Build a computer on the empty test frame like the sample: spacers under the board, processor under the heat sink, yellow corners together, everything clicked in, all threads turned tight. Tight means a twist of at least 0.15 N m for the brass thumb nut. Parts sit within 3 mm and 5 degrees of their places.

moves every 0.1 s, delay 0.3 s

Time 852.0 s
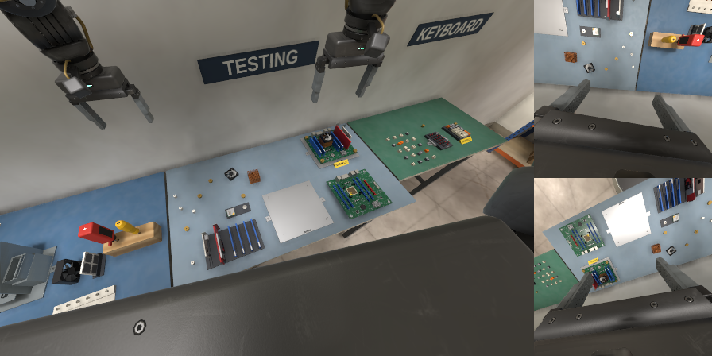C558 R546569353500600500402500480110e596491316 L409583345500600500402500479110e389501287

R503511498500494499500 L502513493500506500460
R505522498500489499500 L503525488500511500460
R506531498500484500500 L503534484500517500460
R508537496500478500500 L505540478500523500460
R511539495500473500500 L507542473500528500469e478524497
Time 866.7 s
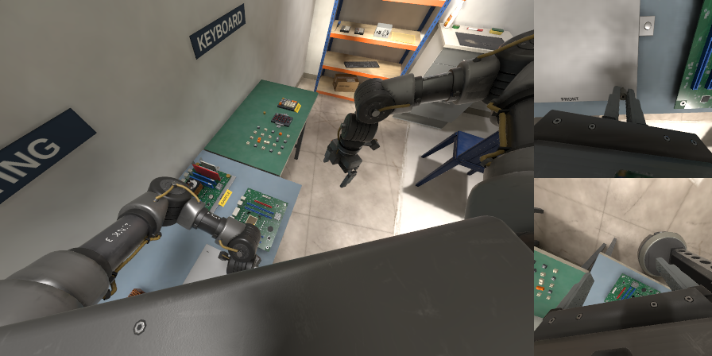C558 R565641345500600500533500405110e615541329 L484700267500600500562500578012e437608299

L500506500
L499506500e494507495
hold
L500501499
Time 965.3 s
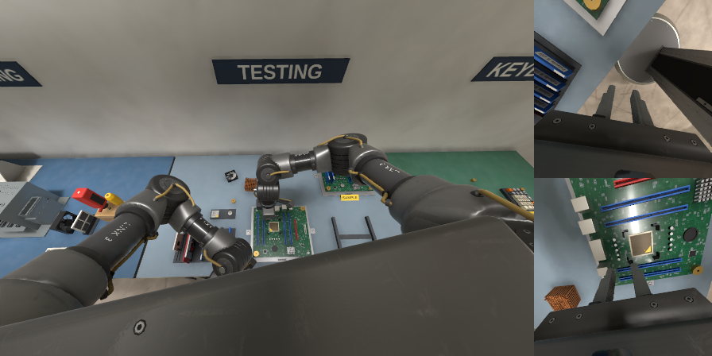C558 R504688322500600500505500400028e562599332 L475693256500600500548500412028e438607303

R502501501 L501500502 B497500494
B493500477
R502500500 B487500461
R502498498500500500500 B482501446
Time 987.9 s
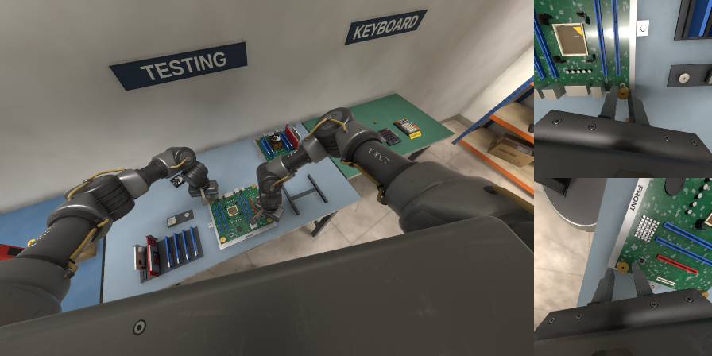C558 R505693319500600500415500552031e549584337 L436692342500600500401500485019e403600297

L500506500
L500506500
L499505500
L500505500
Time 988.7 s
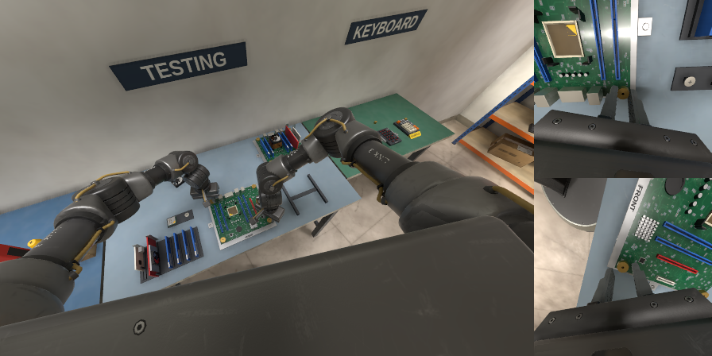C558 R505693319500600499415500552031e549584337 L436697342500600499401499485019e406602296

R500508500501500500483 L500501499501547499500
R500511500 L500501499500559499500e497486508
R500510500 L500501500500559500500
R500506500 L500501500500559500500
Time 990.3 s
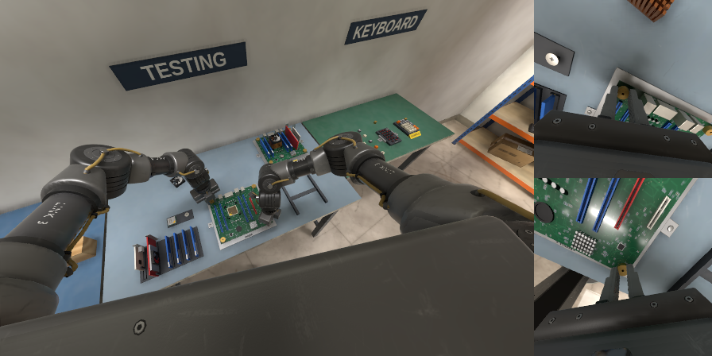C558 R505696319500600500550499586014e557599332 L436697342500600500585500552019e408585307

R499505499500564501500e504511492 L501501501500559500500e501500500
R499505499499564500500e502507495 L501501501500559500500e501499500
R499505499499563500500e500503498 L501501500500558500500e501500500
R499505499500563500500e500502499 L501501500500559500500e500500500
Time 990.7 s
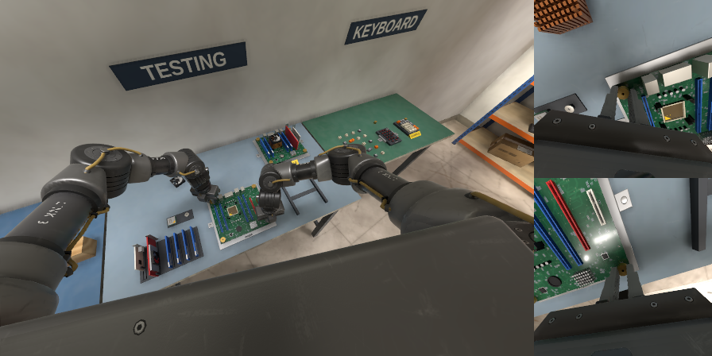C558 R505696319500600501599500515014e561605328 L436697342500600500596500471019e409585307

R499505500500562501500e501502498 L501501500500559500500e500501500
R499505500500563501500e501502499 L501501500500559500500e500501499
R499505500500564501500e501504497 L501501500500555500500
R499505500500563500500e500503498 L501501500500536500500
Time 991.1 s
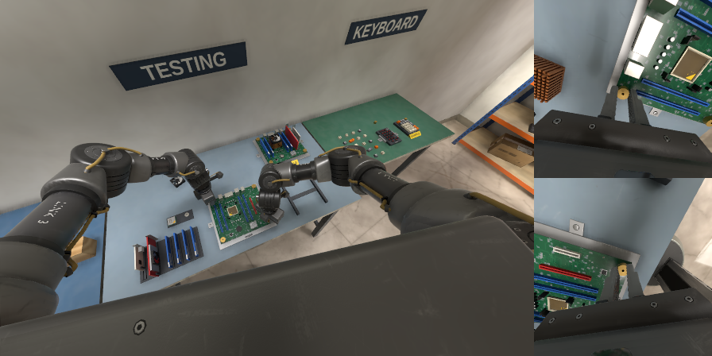C558 R505696319501600500574500433014e561606328 L436697342500600500543500410019e409585308

R499505500499555501513e501505497 L501501500500511500510
R499505500499514501500 L500501500500478500508
R499505500500470500500 L500501500500452500500
R499505500500444500500 L499500501500439500500
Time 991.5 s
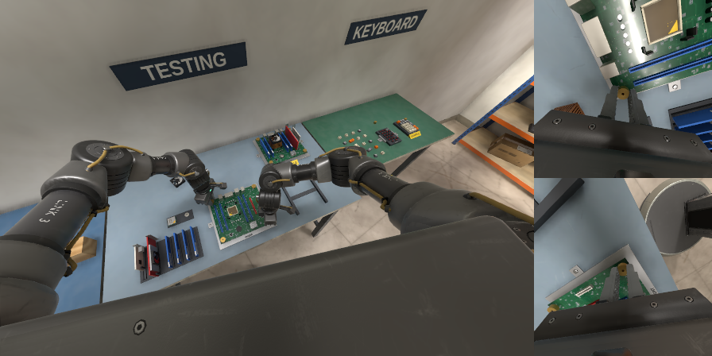C558 R505697319501600500496500400014e561607328 L436697342500600500481500402019e409584308

R500505503500439500500 L499500502500437500500
R500502502500438500500e492483510 L499501502500437500500
R500500500500438500500 L500500500500437500500
R500499499500439500500 L501499499500438500500
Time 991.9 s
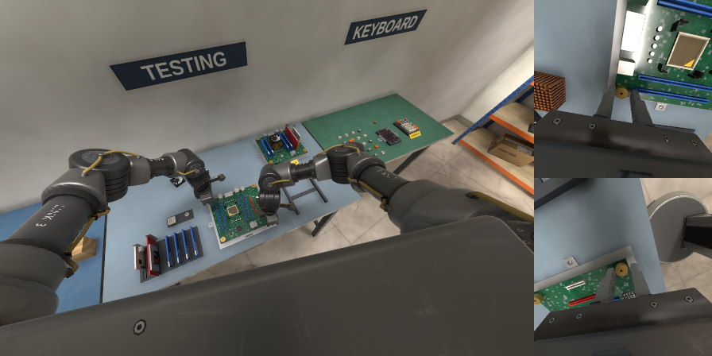C558 R505697319500600500535500406027e560604329 L436697342500600500545500411027e408587306

R500499499500439500500 L500499499500438500500
R500499500500438500500e489481508 L500501499500438500500
R501500500499439500500 L500501500500438501500
R501500501500439500500 L500501500500438501500
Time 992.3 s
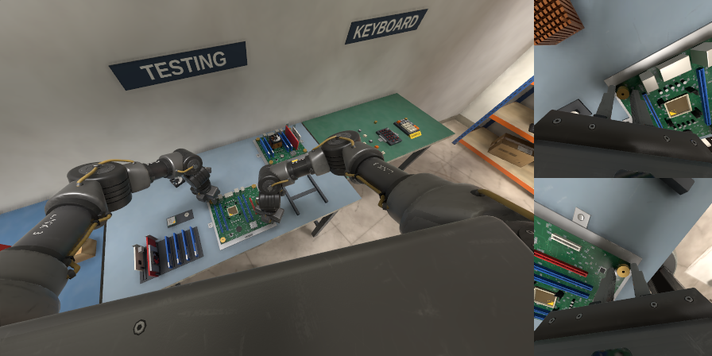C558 R505698319500600500595500468027e556598332 L436697342500600500598500480027e405593302

R500500500500439500500 L500500500500438500500
R500500500500439500500e491490503 L501500499500438500500
R500500499500439500500e498497501 L500500500500438500500
R500500500500438500500e501500500 L500500500500437500500
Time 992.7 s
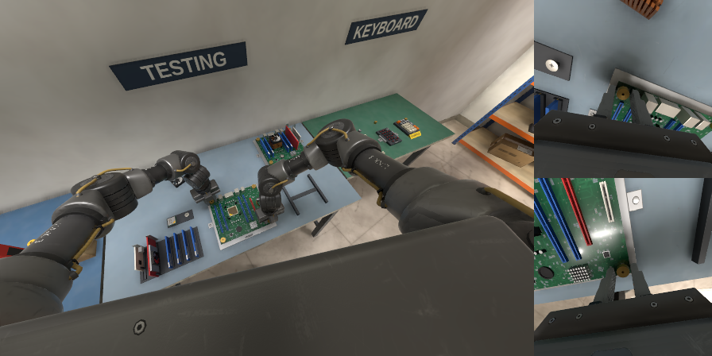C558 R505698319500600500585500552027e552591335 L436698341500600499577501563027e405600298

R500500500500438500500e499500500 L500500500500437500500
R500500500500439500500e500500500 L501500500500438501500
R500500499500439500500e501501500 L501501500500438501500
R500500500500439500500e500500500 L501500500500438500500
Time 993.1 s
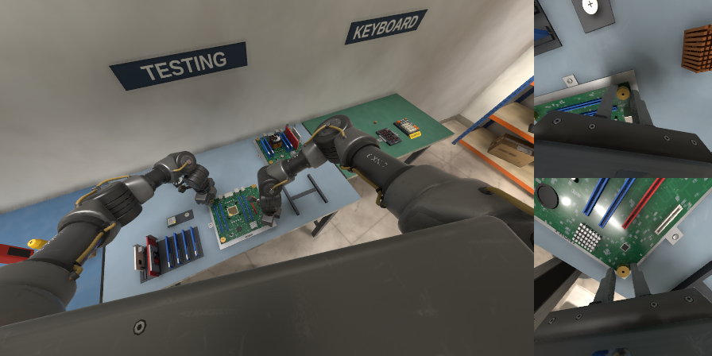C558 R505698319500600500515500599027e549589336 L436697342501600500499500600027e406605295

R500500500500439500500e499499500 L500500500500438500500
R500500500500438500500 L500500500500437500500
R500500500500442500500 L500501499500437500500
R500500500500462499500 L500501500500437500500
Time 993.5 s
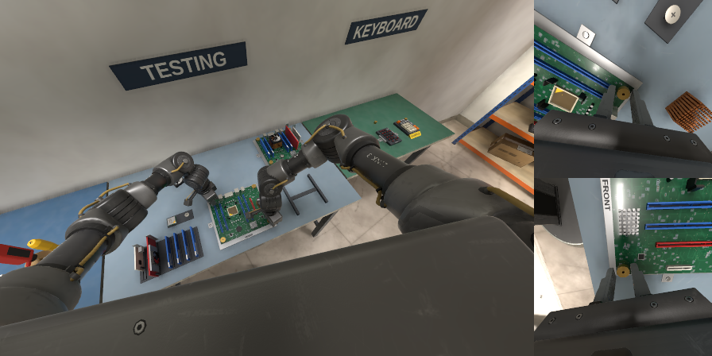C558 R505698319500600500434499575027e549588336 L436697342500600500422500563027e407610291

L500500500500437500500
L500500500500438500500
R501500500500504500487 L500500500500446501487
R501500500500524500500 L501500500500487501500
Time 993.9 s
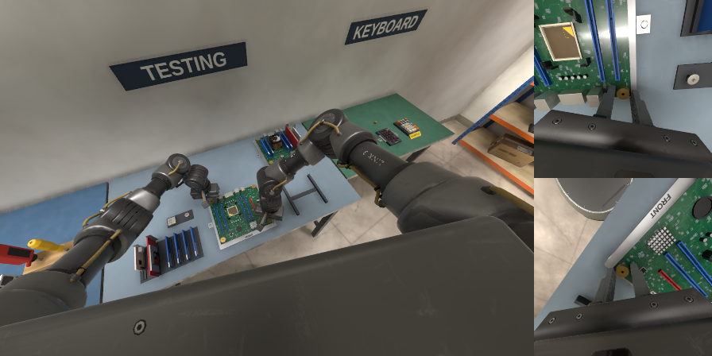C558 R505698319500600500402500519027e546585337 L436698342500600500402501478027e410615288

R501500500500547501500 L501500500500532500500
R500500500500559501500 L500500500500557499500
R500500500500561500500 L500500500500562500500
R500500500500561500500 L500500500500563500492
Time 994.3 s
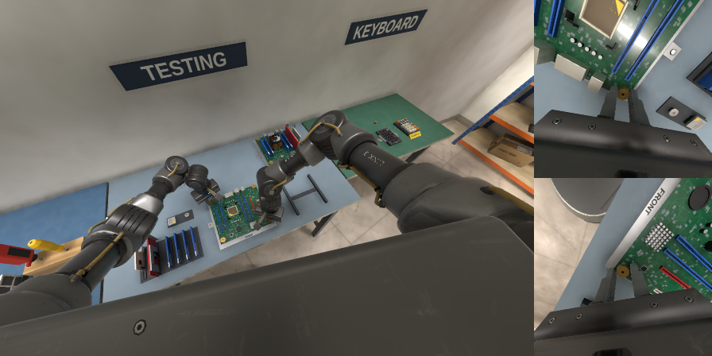C558 R505698319500600500408500540021e546586336 L436698342500600500421500439020e412618286

R500500500500562501500 L500500500500563500500
R499500500500562501490 L500500500500563500500
R499500500500562500500 L500500500500563500500
R499500500500561500500 L501500500500562500500
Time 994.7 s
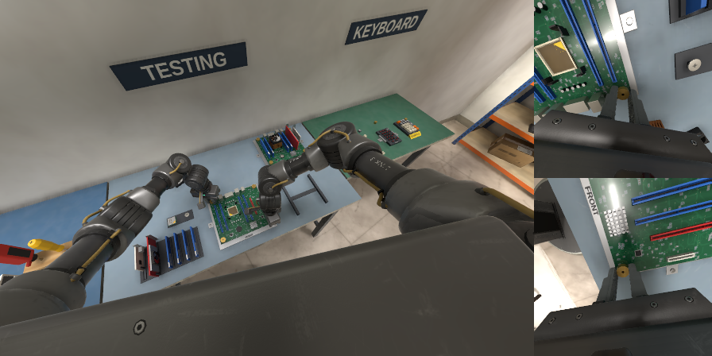C558 R505698319500600500482500598021e554595334 L436698342500600500406500533019e409613289

R499500500500561501500 L501500500500562499500
R499500500500562501500 L501500500500563499500
R499500500500562500500 L501500500500563500500
R499500500500562500500 L501500500500563500500
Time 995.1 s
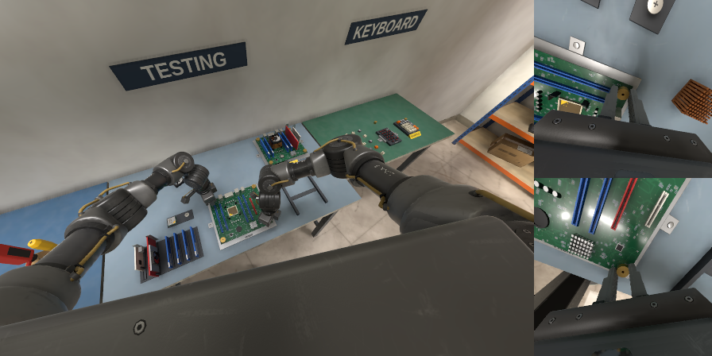C558 R505698319501600500555500583021e558600331 L436698342500600500456500590019e407610292

R499500500500562500500e503507496 L501500500500562500500
R499500500500562501500e501501500 L501500500500562500500
R499500500500561500500e500499501 L501500500500563500500
R499500500500562500500e500499501 L501500499500563500500
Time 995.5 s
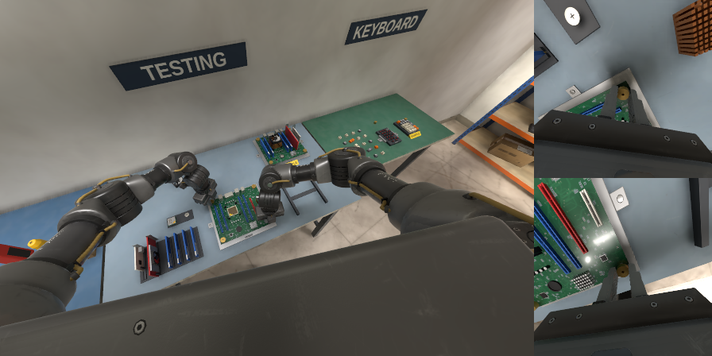C558 R505698319501600500599499510021e561607327 L436698342500600500542500591019e406605295

R499500500500561500500e501502499 L501500499500562500500
R499500500500562500500e500500500 L500500499499563500500
R499500500500558500500 L500500499499558500500
R499500500500537500500 L500499499500537500500
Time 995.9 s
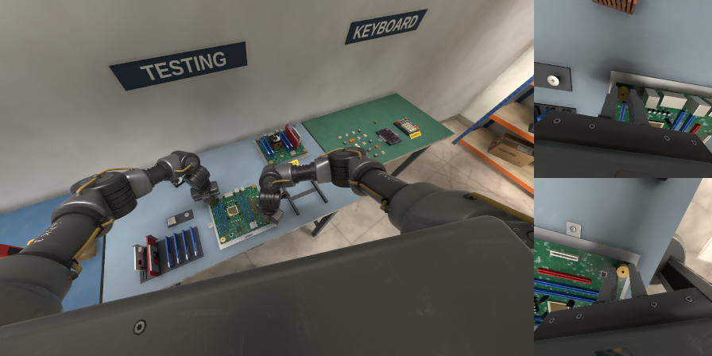C558 R505698319500600499563499423021e561607327 L436698342500600500599500513019e405598299

L500499499500515500500
hold
R499500500500500500500
hold
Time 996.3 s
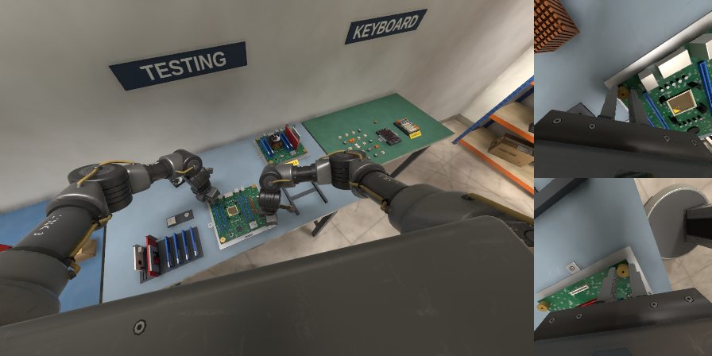C558 R505698319500600499514499401021e562608326 L436698342500600500591500459019e405594301

hold
R499500500501524501500e498495504 L500499500499523500500
R498500500501548501500e498495504 L500498500499548500500
R498500500501560500500e498498501 L500498500499560500500
R498500500501561500500e498500500 L500498500499561500500
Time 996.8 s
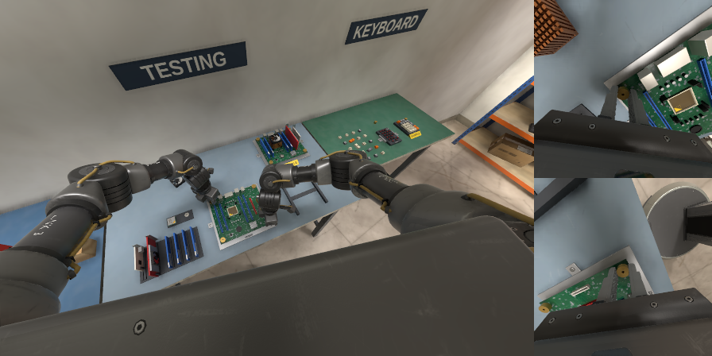C558 R505698319500600500511500401021e562608326 L436698342500600500590500456019e406593302

R498500500501562500500 L500498500500562500500e507481511
R498500500501554500510 L499498500500555500510
R498500500501513500507 L499498500500513500508
R499500500501469500500e497491506 L499498501500468500500
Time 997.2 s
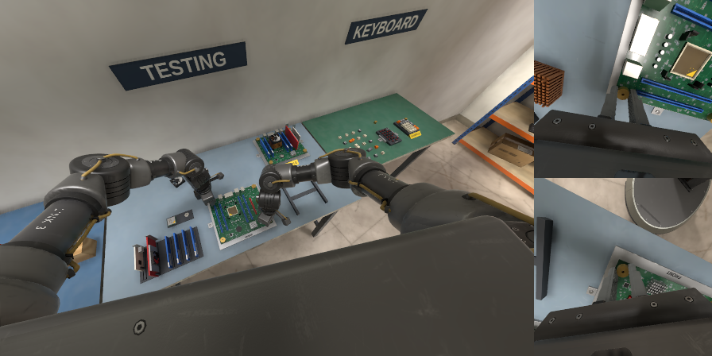C558 R505698319500600500433500426021e561608326 L436698342499600500526500404019e408587306

R500500500500444500500 L499499500500442500500
R500500500500438500500 L500500500500437500500
R500500499500438500500e494484511 L500500499500438500500
R500500499500438500500 L500500500500437500500
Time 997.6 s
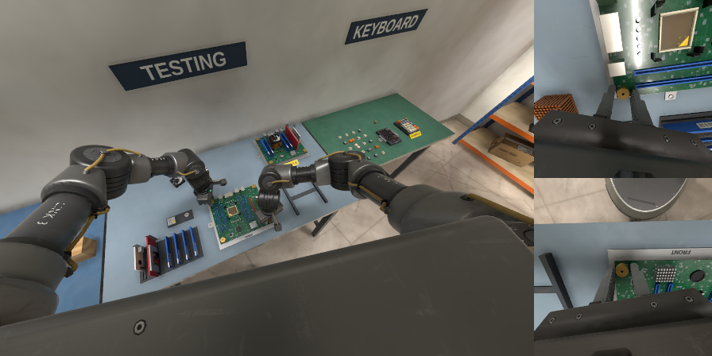C558 R505698319501600501424501435028e561608326 L436697342500600500514500401027e408586306

R500500500500439500500 L500500500500438500500
R500499500500438500500 L500500500500437500500
R500499500500438500500e490482509 L500500500500438500500
R500500500500439500500 L500501499500438500500
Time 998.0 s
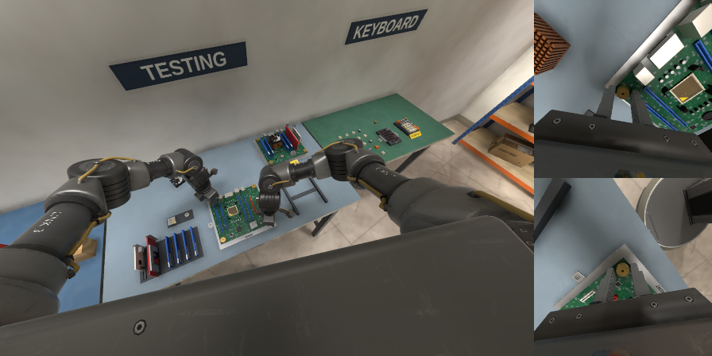C558 R505698319500600501502501400028e558601330 L436697342500600500586500449027e406593302

R500500500500439500500 L500500500500438500500
R500500500500439500500e486482507 L500500500500438500500
R500500500500439500500 L500500500500438500500
R500500499500439500500e491490503 L500500499499438500500
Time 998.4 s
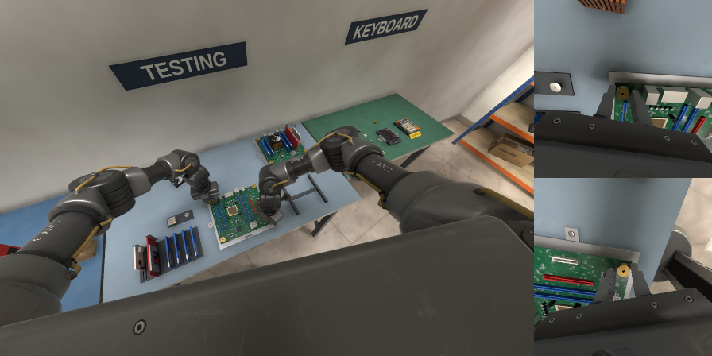C558 R505698319499600500579501438028e554595334 L436697342501600500593499536027e405599299

R501499499500439500500e498498500 L500500500499438500500
R501499500500438500500e499499500 L501500500500437501500
R501500500500439500500e498499500 L501500500500438501500
R500500500500438500500e498500500 L501500500500437500500
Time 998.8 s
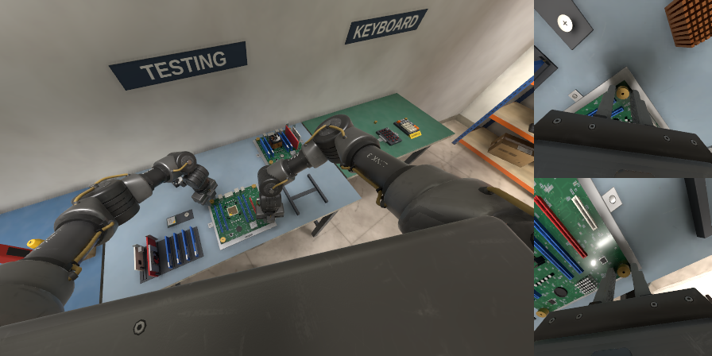C558 R505698319499600500598501520028e550588336 L436697342501600500532500595027e405604295

R500500500500439500500e501503499 L500500500500438500500
R500500500500438500500e500502499 L500501499500438500500
R500500500500438500500e498499500 L500500500500438500500
R500500500500438500500e498500500 L500500500500437500500
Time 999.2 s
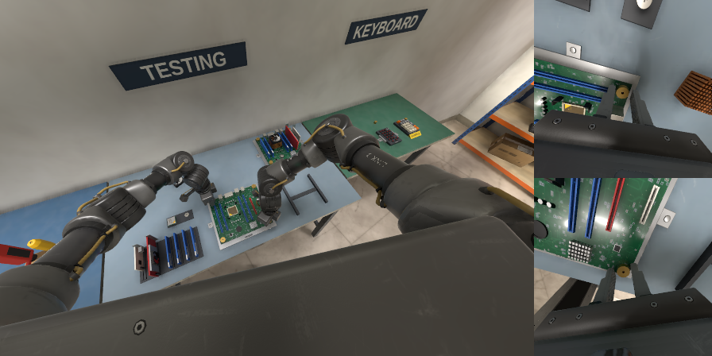C558 R505698319500600500537501593028e549588336 L436697342500600500437500577027e407611291

R500500500500439500500e499500500 L500500500500438501500
R500500500500439500500e498499500 L500500500500438501500
R500499500500438500500 L500500500500438500500
R501500499500447500486 L500500499500446500487
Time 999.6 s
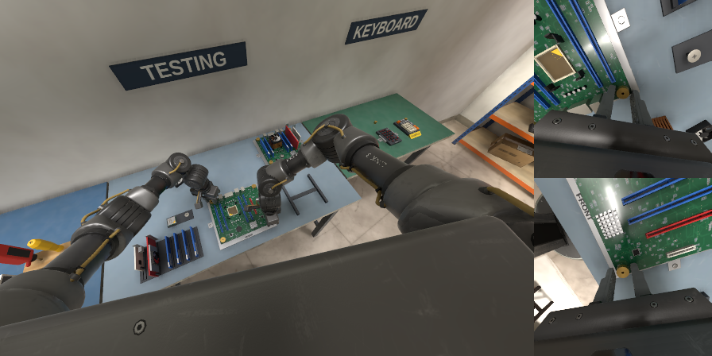C558 R505698319500600500462500592028e549588336 L436697342500600501401500511027e409614288

R500500500500487500500 L500500500500487500500
R500500500500532500500 L500500500500532500500
R500500500500556500500 L500500501501557500500
R499500500500562500500 L500500501501563500500
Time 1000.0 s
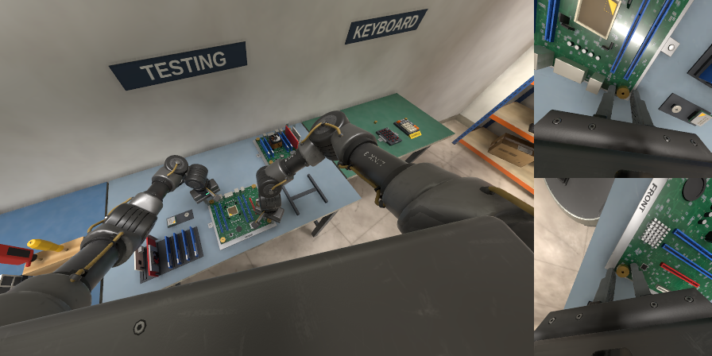C558 R505698319500600500406500533028e546585336 L436697342500600500427500432027e412619286

R499500500500562500500 L500500501500564500492
R499500500500561500492 L500499501500563500500
R499500500500562500500 L500499501500563500500
R499500500500562501500 L500499501500563500500
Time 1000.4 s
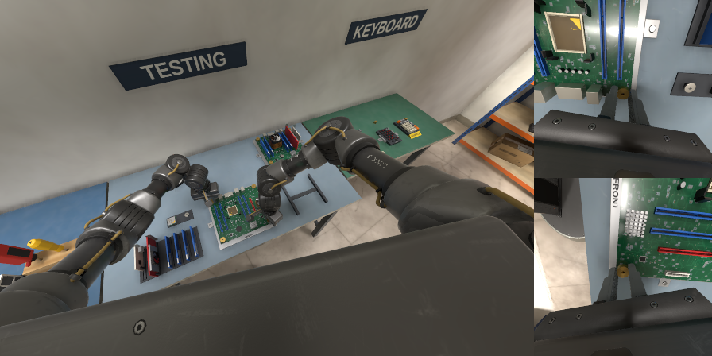C558 R505698319501600500451500587019e552592335 L436697342500600501400500498019e409615288

R499500500500561501500 L500499501500563500500
R499500499500562501500 L500499501500564500500
R499500499500562501500 L500499501500563500500
R499500499500562501500 L500499500500563500500e496484510
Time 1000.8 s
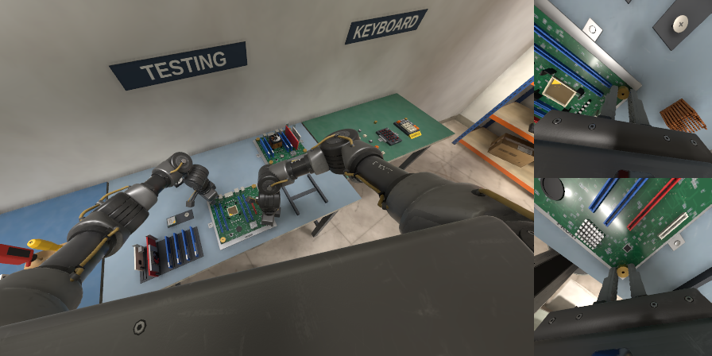C558 R505698319501600499526500597019e556598332 L436697342500600500428500569019e407611291

R498500499500561500500 L500499500500563500500
R498500499500561501500e505511492 L500499500500562500500
R498500499500562501500e503506497 L501499500500562500500
R498500499500561501500e501502499 L501499500500562499500
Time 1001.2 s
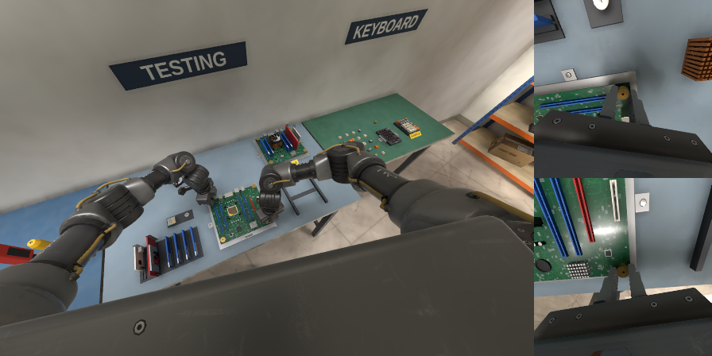C558 R505698319500600500591500541019e561605328 L436698342500600500510500600019e405606294

R498500499500562501500e501503498 L500499500500563499500
R498500499500561501500e500500499 L500499500500562500500
R498500499500562501500e499499501 L500499500500563500500
R498500500500562501500e500500501 L500499500500563500500
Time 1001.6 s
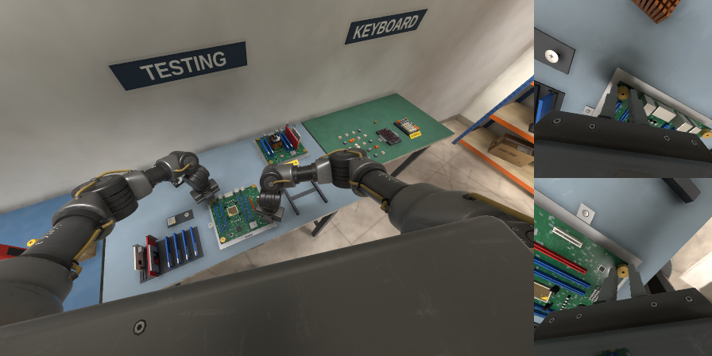C558 R505698319500600500590500457019e562608326 L436697342500600500583500555019e405600298

R498500500500562501500e499499501 L500499500500563500500
R497500500500561501500e499500500 L500499500500562500500
R498500500501561501500e499500499 L500499500500562500500
R498500500501562501500e499499501 L500499500500563500500
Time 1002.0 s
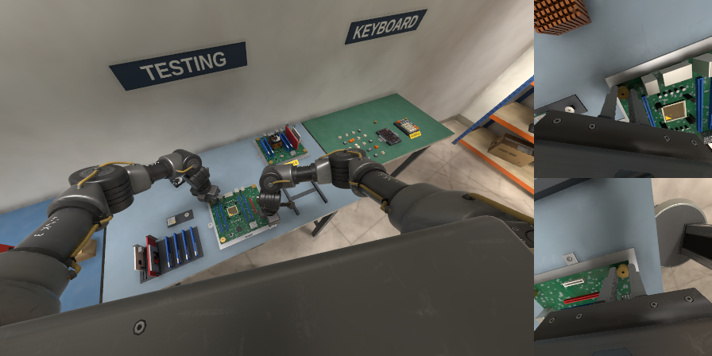C558 R506698319500600500513500401019e561608326 L436697342500600500591500459019e406593303

R498500500500562501500 L500499500500563500500
R498500501500554501510e501507495 L500499501500554500510
R498500501500513500508 L500499501500513500508
R498500500500468500500 L500499501500467500500
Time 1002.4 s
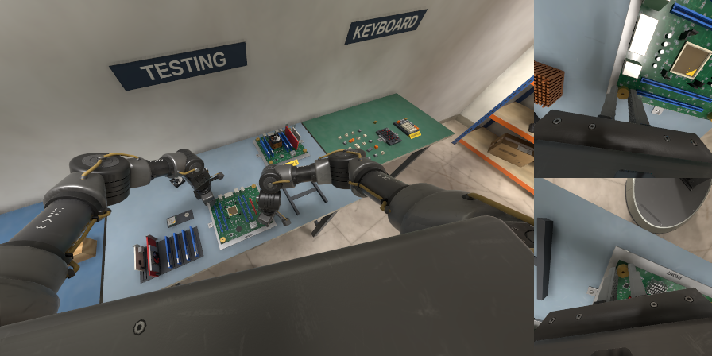C558 R505698319501600501441501419019e561608326 L436698342500600500536500407019e407588305

R499500500500444500500 L498501499500442500500
R500500500500439500500e496484511 L499500499500437500500
R500500500500438501500 L499500499500437500500
R500499499500438500500 L500500500500438500500
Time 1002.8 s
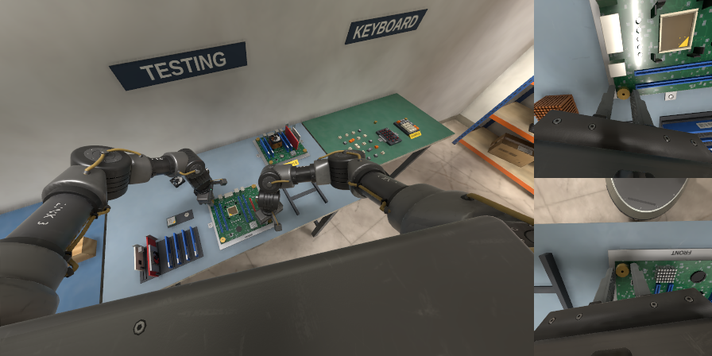C558 R505698319501600500432501427027e560607327 L436697342500600500525500403027e407588305

R501499499500438500500e491483510 L500500500500438500500
R500500500500439500500 L500500500500438500500
R500500500500439500500 L500500500500438500500
R500500500500438500500e488482508 L500500500500438500500
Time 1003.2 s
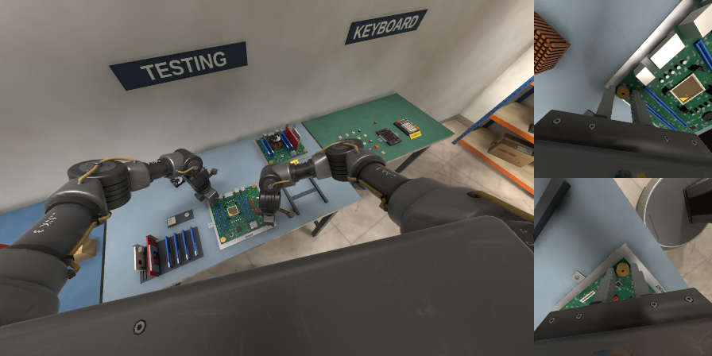C558 R505698319500600501502501400027e559602330 L436697342500600499586499449027e406593302

R500500500500438500500 L500500500500438500500
R500499500500438500500 L500500500500437500500
R500499499500439500500 L500500500500437500500
R500499500500443500500e493492502 L500500499499442500500
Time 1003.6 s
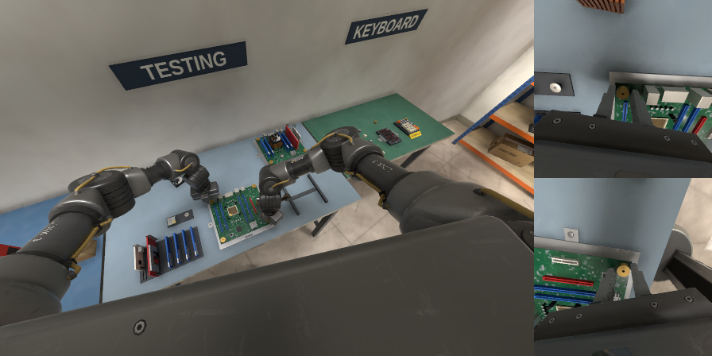C558 R505698319499600500578501438027e554594334 L436697342501600500594499535027e405599298

R501500500500463500500 L500501499499463500500
L501500500500485501500
R500500500500498500500
hold
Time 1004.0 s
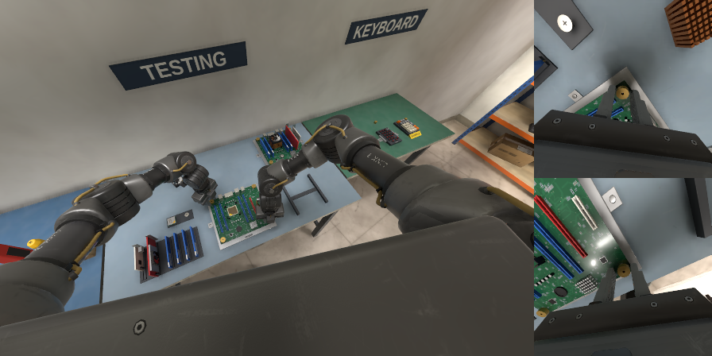C558 R505698319499600500598501519027e550589336 L436697342501600500533500594027e405604295

R500500499500496500500 L500500500500496500500
R500500499500476500500e500501500 L500500501500476500500
R500500500500454499500e499502499 L500500501500454500500
R501500500501441499500e498499500 L501500500500442500500
